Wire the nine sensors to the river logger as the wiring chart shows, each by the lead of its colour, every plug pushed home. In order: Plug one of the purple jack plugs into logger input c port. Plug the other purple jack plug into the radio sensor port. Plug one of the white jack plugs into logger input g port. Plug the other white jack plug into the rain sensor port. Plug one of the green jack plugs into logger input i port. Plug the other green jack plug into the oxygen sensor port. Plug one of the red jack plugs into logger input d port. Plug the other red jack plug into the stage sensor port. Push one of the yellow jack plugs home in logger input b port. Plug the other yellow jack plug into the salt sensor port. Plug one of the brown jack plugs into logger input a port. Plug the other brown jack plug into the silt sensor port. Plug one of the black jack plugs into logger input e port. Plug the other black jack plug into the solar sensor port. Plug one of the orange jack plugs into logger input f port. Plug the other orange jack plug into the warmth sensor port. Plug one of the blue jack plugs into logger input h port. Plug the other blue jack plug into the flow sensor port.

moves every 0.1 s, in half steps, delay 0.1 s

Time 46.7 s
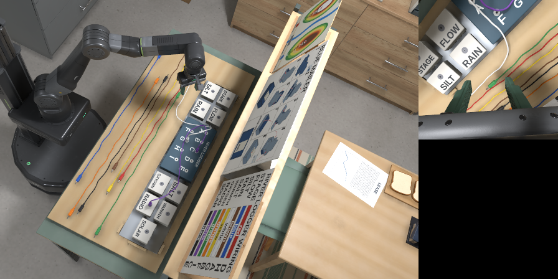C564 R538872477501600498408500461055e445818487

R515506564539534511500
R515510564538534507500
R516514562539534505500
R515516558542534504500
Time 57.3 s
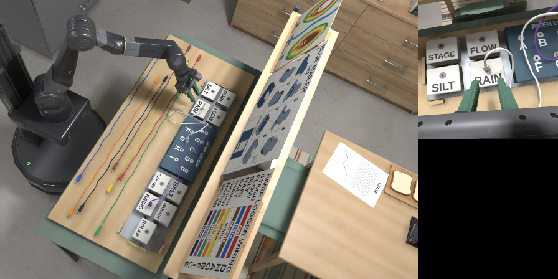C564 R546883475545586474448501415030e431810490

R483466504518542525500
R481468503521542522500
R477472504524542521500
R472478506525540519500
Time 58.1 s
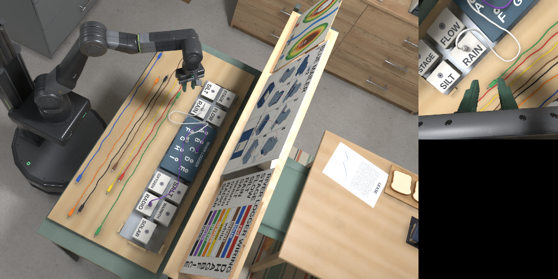C564 R536872478503600493408500461030e441816488

R472508506535536510500
R477516504536536506500
R480520503537536504500
R481520503538534502500
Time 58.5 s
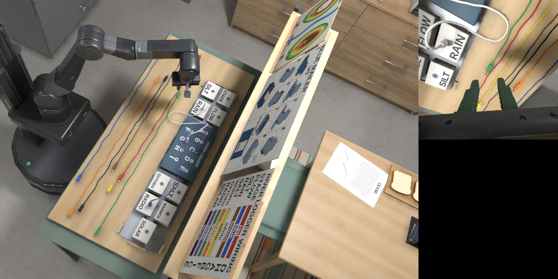C564 R530875479498598520401500489030e439814483

R484520502538534498500
R487520501538534496500
R488520502539532494500
R491522501538532492500
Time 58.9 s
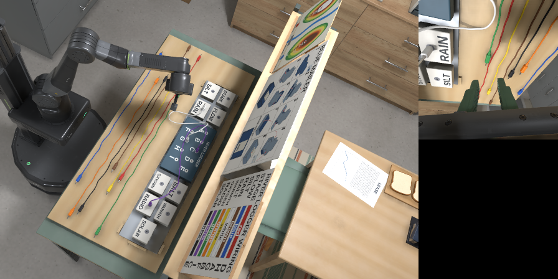C564 R527880480507588547401500516030e433811477

R489522500537534489500
R488526502536532486500
R488534502535532484500
R487540499529526486500
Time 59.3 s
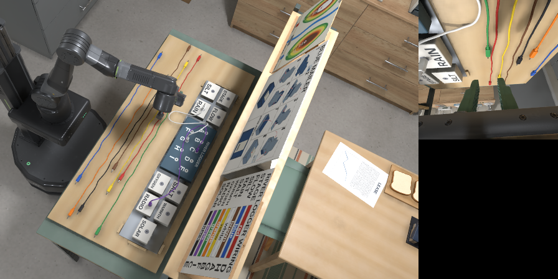C564 R525885481528570565408500540030e427808473

R485546500517516490500
R488538502507508494500
R493518501
hold
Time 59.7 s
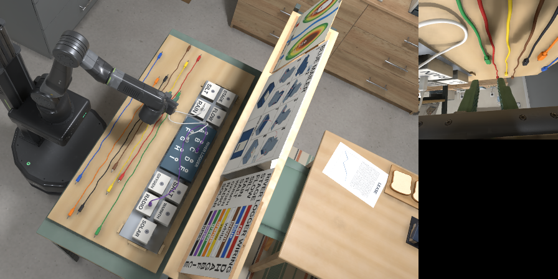C564 R523895481543557570415500553030e425808470

hold
R504508510500494500496
R513520520500490500500
R520534530500486500500
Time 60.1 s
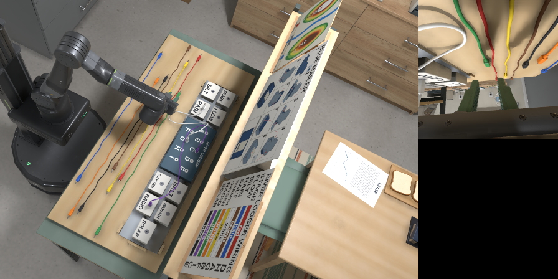C564 R523897482541557571413500550030e426809470

R520542536500482500500
R516536530500488500500
R511526522
R505516515500500500500
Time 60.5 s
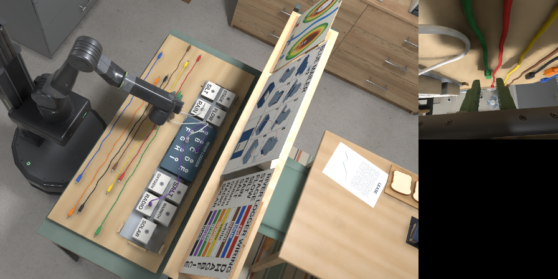C564 R528905489534557574409500542026e436813470

R501510507
R499504502
hold
R497500501500500500474
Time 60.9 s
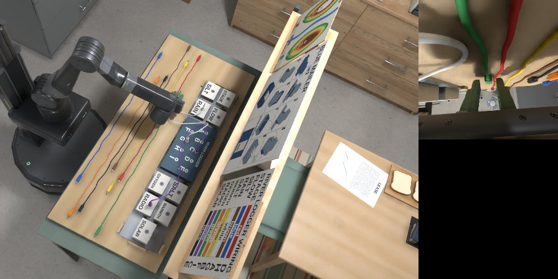C564 R528907490534557574409500542026e438815470

hold
hold
hold
hold
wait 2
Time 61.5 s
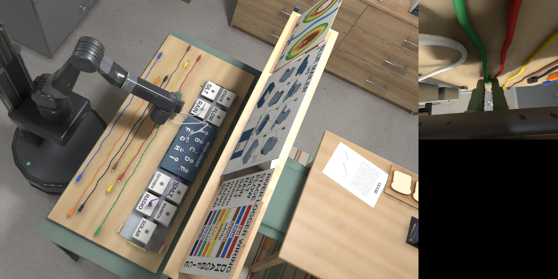C564 R528907490534557574409500542011e438815470

hold
R499472493
R499444487497496501500
R497422475485488505500
R496414466473480508500
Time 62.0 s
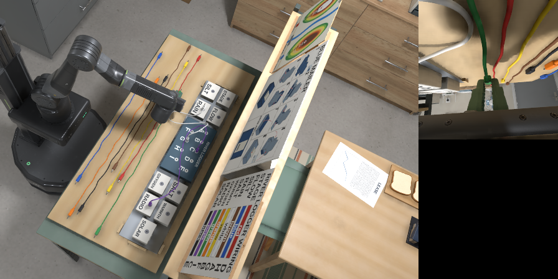C564 R528899488532560574408500539011e436813471

R495424465465474512500
R496440468463470511500
R496450466462468508500
R495456464461468506500
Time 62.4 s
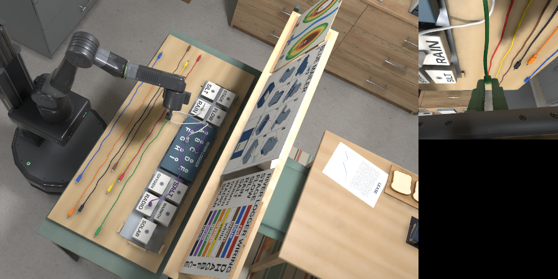C564 R528884480512579560402500520011e434812473

R494458461462468504500
R496462457461468501500
R495466453461468500500
R494468450462468498500
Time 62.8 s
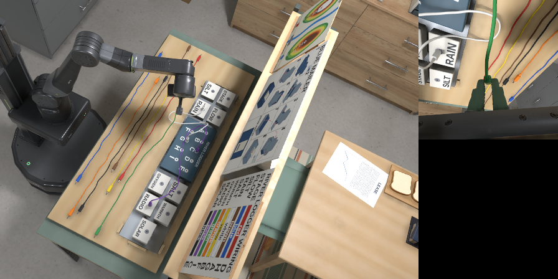C564 R527875471499594535400500496011e438814476

R494472446462466493500
R494476441463466491500
R493480437465464490500
R494482435466464488500
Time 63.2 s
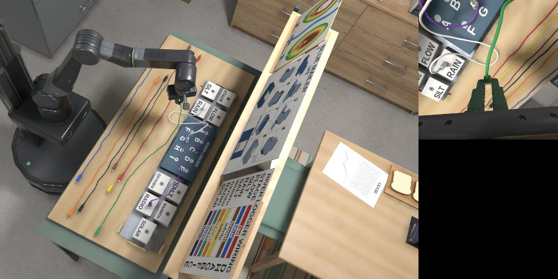C564 R526869458498600507405500470011e438814478

R495486433467464485500
R495490431468464483500
R494494429471462482500
R495498427473462481500
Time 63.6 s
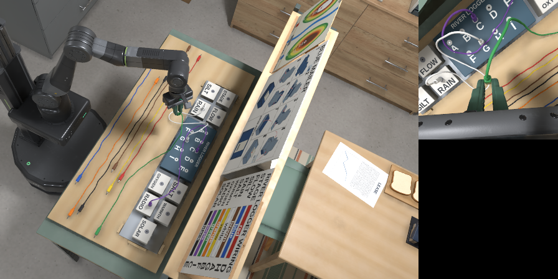C564 R525866444511598484417500445011e431810478

R496502425477462478500
R498508426479460477500
R497518423479460477500
R499530422482460475500
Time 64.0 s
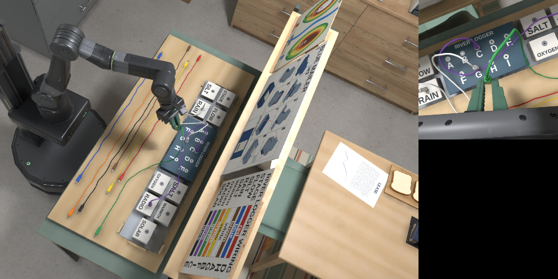C564 R525868427532591474437500422011e421806476

R503554424486466477500
R504574426490474481500
R506582447496484490500
R506576470
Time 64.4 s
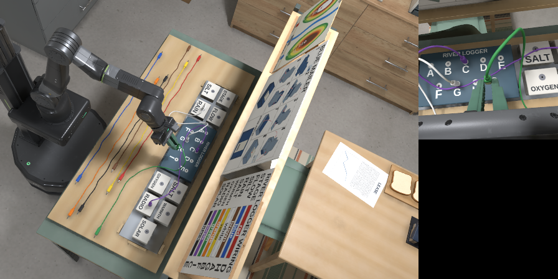C564 R526881410551583476457500410011e419806471

R505556487
R501536496
R498516499
R497504501
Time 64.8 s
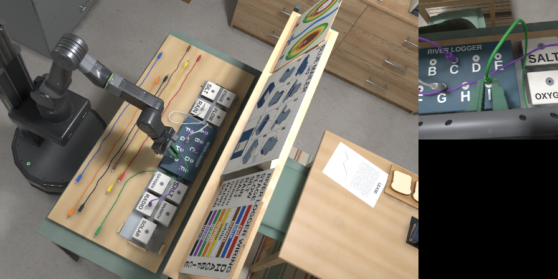C564 R527892408552582476458500409011e424808467

hold
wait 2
R497504501
R497510501
R499516502
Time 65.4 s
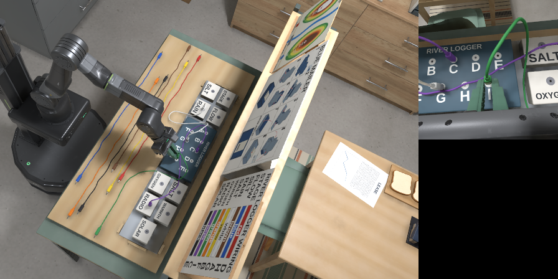C564 R527892408552582476458500409011e424808467

R499518502
R497522501
R497526501
R498530499500500500500
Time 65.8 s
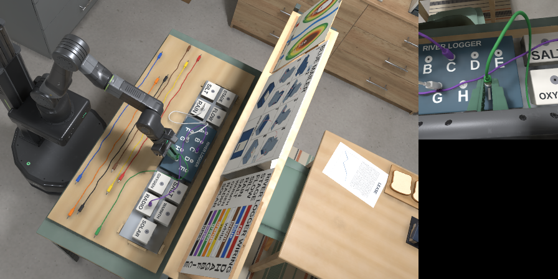C564 R527896408552582476458500409011e426809467

R498532499
hold
R500518500
R500508500
